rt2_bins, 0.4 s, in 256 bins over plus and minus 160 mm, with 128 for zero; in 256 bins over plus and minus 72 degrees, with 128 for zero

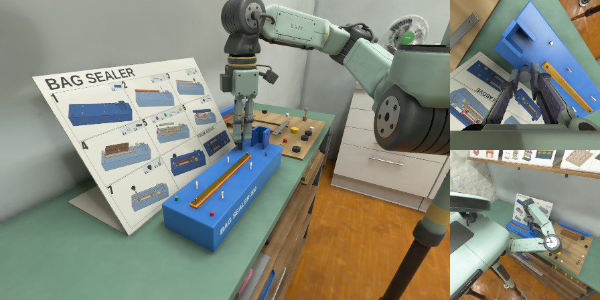R 561 -17 113, -1 -1 -100, -69 72 0, 21. Base. Camera 323 460 323, 46 -77 -45, -86 -51 0

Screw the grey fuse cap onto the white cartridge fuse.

0 128 128 122 128 127 128 254 128 128 128
